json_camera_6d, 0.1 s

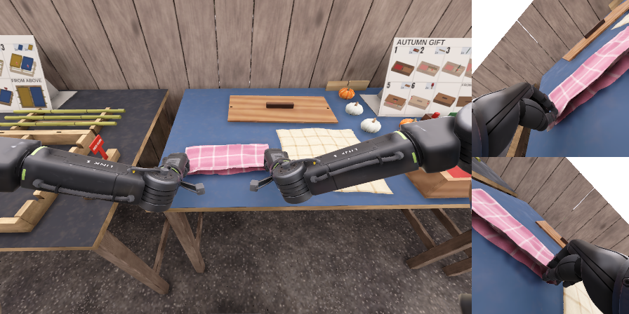R 97 32 599, -3 39 92, -6 -92 39, 0, tips 11 35 106, 15 44 106, 3 44 107, -11 38 102, -23 39 92. L -153 44 587, -3 39 92, 6 92 -39, 0, tips 13 -41 101, 18 -46 105, 3 -43 104, -10 -41 102, -23 -43 92. Base. Head 0 46. Camera 483, 0 -69 -72
{"right": {"position": [0.097, 0.032, 0.599], "rotation": [-0.998, 0.043, -0.047, -0.059, -0.918, 0.391], "gripper": 0.000, "thumb": [0.011, 0.035, 0.106], "index": [0.015, 0.044, 0.106], "middle": [0.003, 0.044, 0.107], "ring": [-0.011, 0.038, 0.102], "little": [-0.023, 0.039, 0.092]}, "left": {"position": [-0.153, 0.044, 0.587], "rotation": [0.998, -0.045, 0.048, 0.060, 0.920, -0.388], "gripper": 0.000, "thumb": [0.013, -0.041, 0.101], "index": [0.018, -0.046, 0.105], "middle": [0.003, -0.043, 0.104], "ring": [-0.010, -0.041, 0.102], "little": [-0.023, -0.043, 0.092]}, "base": [0.000, 0.000, 0.000], "head": [0.000, 0.800]}

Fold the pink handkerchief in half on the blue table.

{"right": {"position": [0.097, 0.038, 0.601], "rotation": [-0.998, 0.043, -0.048, -0.059, -0.911, 0.408], "gripper": 0.000, "thumb": [0.015, 0.059, 0.096], "index": [0.016, 0.030, 0.100], "middle": [0.004, 0.036, 0.103], "ring": [-0.011, 0.038, 0.102], "little": [-0.023, 0.039, 0.092]}, "left": {"position": [-0.153, 0.050, 0.589], "rotation": [0.998, -0.044, 0.048, 0.060, 0.912, -0.405], "gripper": 0.000, "thumb": [0.014, -0.049, 0.097], "index": [0.017, -0.038, 0.101], "middle": [0.004, -0.042, 0.103], "ring": [-0.010, -0.041, 0.102], "little": [-0.023, -0.043, 0.092]}, "base": [0.000, 0.000, 0.000], "head": [0.000, 0.800]}
